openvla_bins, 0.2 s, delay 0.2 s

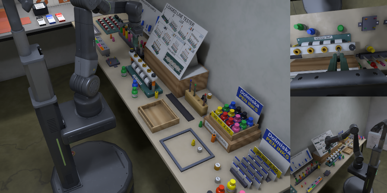R -58 -316 1698, 0 76 65, -45 -58 68, 8. Base. Camera 1088, -1 -76 -65

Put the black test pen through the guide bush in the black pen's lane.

128 129 129 128 128 128 14 128 128 128
